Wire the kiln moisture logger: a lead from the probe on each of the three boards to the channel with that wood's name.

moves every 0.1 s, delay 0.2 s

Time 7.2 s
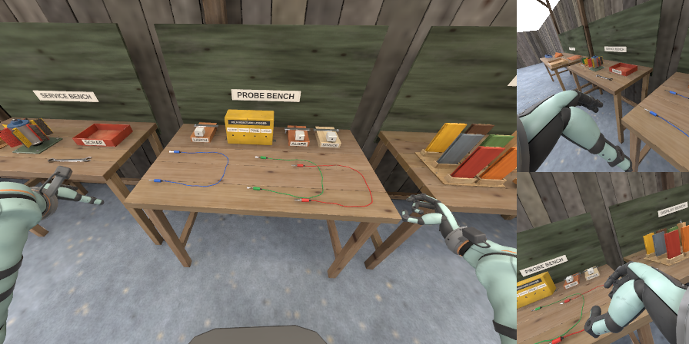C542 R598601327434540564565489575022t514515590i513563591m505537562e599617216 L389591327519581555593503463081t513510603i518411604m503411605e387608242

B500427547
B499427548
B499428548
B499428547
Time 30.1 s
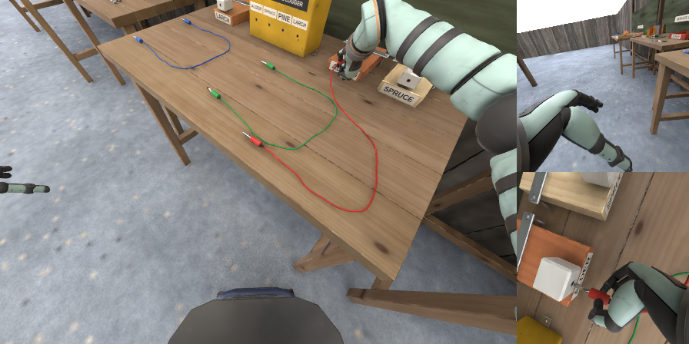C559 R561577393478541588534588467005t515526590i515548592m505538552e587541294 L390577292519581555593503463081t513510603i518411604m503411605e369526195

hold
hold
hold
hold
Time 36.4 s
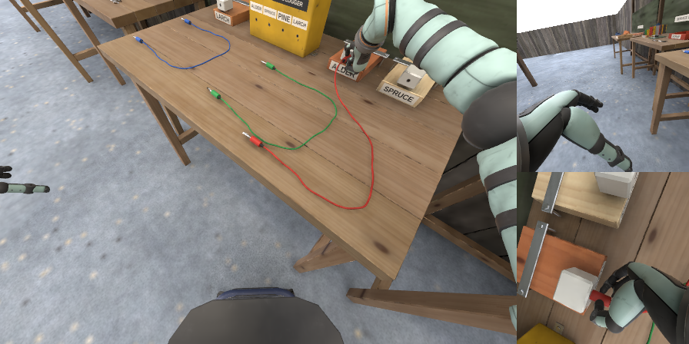C559 R568575398479542589533588466006t513526591i515551593m505538553e583540296 L390577292519581555593503463081t513510603i518411604m503411605e369526195

R501496494t500490501i498511499m500500505
R502492488500499500500t500493500m500500505
R500489481499498499500i499504499m500500505
R489488479497493496500
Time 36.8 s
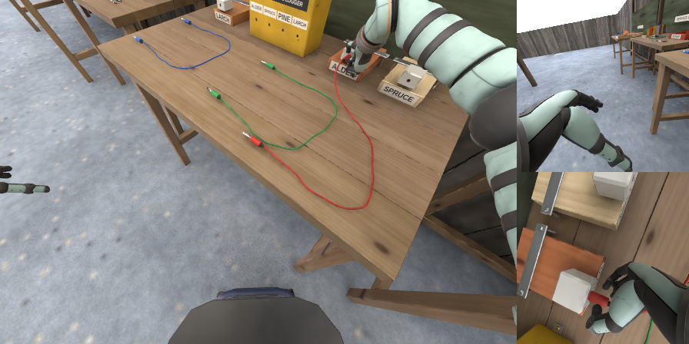C559 R568574396479542589533588466020t513516591i514561592m505537557e585540295 L390577292519581555593502463081t513510603i518411604m503411605e369526195

R478488480494488493500m500499503
R472490484493486492500
R469492488494486491500m500500501
R469493490495486490500
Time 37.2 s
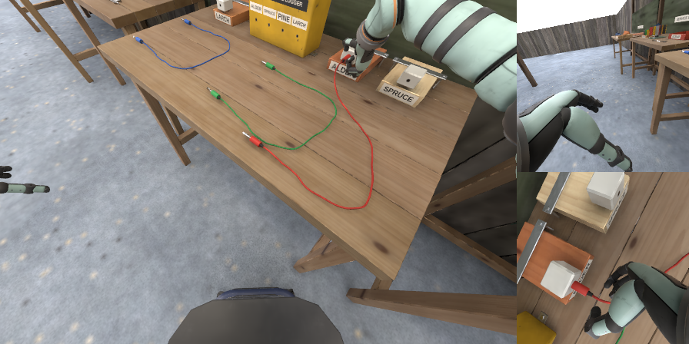C559 R563570389473547584542584466023t513515590i513563591m505537561e590536292 L390577292519581555593503463081t513510603i518411604m503411605e369526195

R469494490495485490500
R469494490495485490500
R469494491496485490500
R469493491497485490500
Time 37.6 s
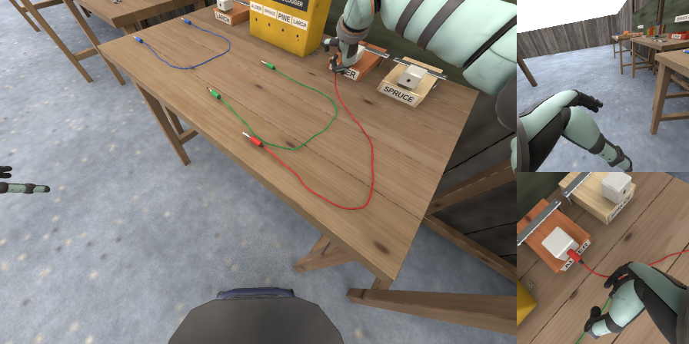C559 R547568383463560571563572472023t513515590i513564591m505537562e584531294 L390577292519581555593503463081t513510603i518411604m503411605e369526195

R469493491497486490500
R469494491498486489500
R469494490499486489500
R469494490499485489500
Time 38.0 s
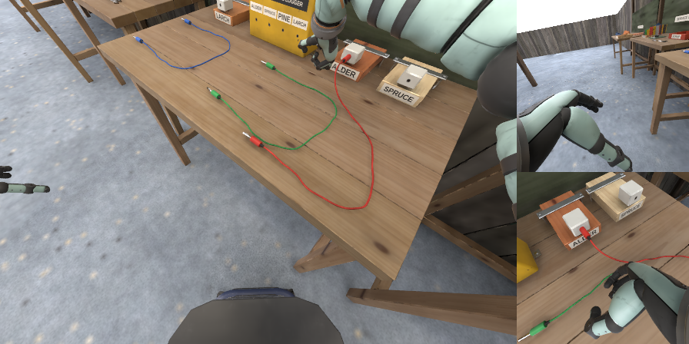C559 R533566380459569559579560485023t513515590i513564591m505537562e575527296 L390577292519581555593503463081t513510603i518411604m503411605e369526195

R469494490499485489500
R469494491500486490500
R469494491501486490500
R469494490502485489500
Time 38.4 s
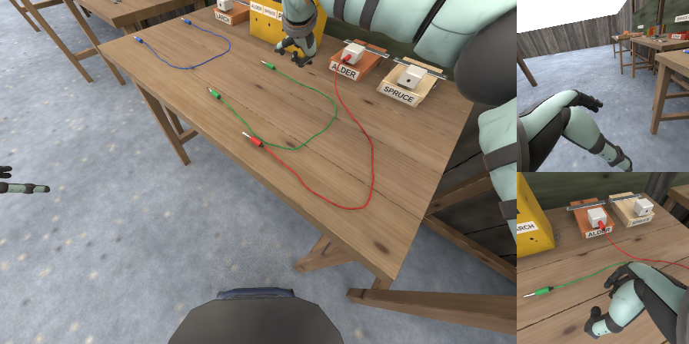C559 R518564375459577549589545503023t513515590i513564591m505537562e564523297 L390577292519581555593503463081t513510603i518411604m503411605e369526195

R469496490503485489500
R469498490503486490500
R469500490504486490500
R469504490505485490500
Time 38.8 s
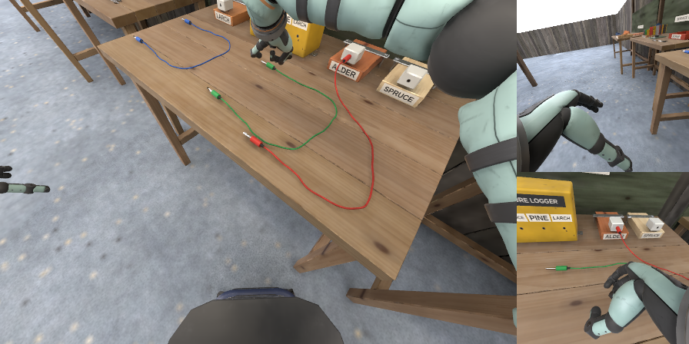C559 R504563372463583542592529525023t513515590i513564591m505537562e554520296 L390577292519581555593503463081t513510603i518411604m503411605e369526195

R470507490505485490500
R471510490505485491500e482510500
R473513490505486491500
R477515491506487492500
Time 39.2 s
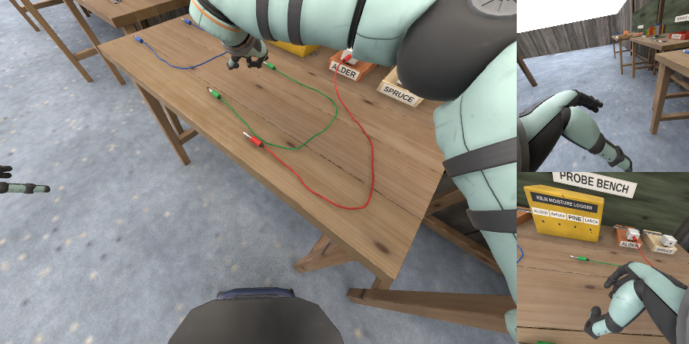C559 R490566368467585540588512547023t513515590i513564591m505537562e545520295 L390577293519581555593502463081t513510603i518411604m503411605e369526196

R480515493506488494500
R483514494504491495500
R486511494503494497500
R492505496502497499500
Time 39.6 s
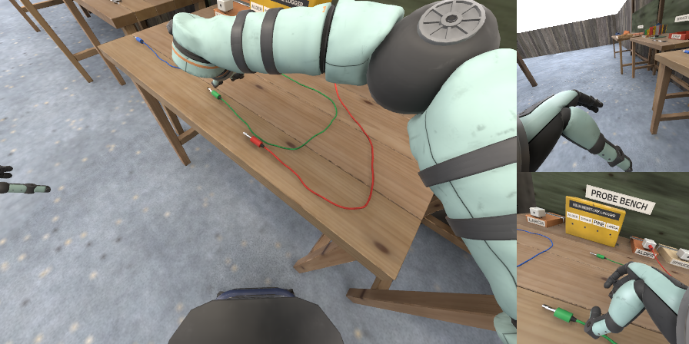C559 R480574365469586541578498563023t513515590i513564591m505537562e540524295 L391577293519581555593502463081t513510603i518411604m503411605e369526196

hold
hold
R502499499500500500500
R501500500t500502500i500497500
R497505504500499500500t501504500i501495500
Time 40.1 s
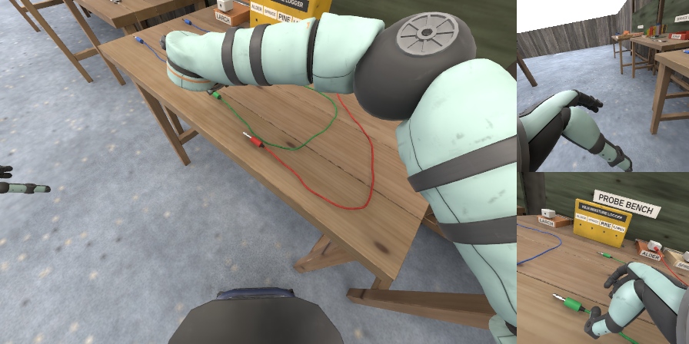C559 R477576364469586541575495566023t513515590i513564591m505537562e537526295 L391577293519581555593502463081t513510603i518411604m503411605e369526196

R494511508
R492516511500498500500t500504500
R491518512t500503500i500499500
R493517509501499500500t500503499i500496498m500500499
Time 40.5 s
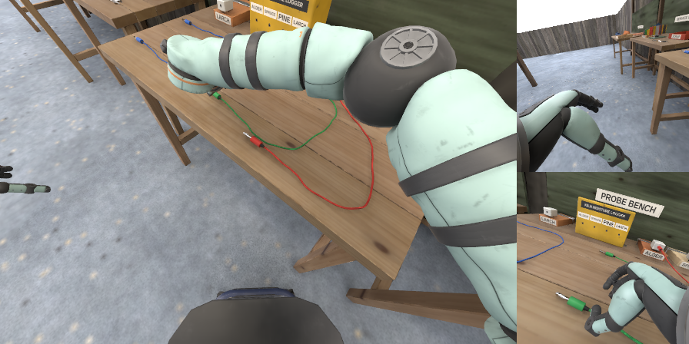C559 R475579366469586541574495567018t514517590i514560591m505537562e534529295 L390577293519581555593503463081t513510603i518411604m503411605e369526196

R495515506501499500500t500499500i499500500m499500500
R497512503t500501499i500497499m499500500
R499508501t500499501i499502501m500500501
R500503500i500501501
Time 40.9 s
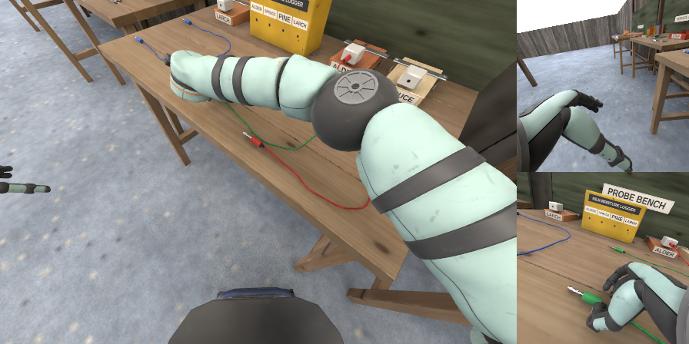C559 R471587371469586540573495568014t514521590i514557590m505537562e527538293 L391577293519581555593502463081t513510603i518411604m503411605e369526196

hold
hold
Rt500502500i500497500
Rt500505500i500495500
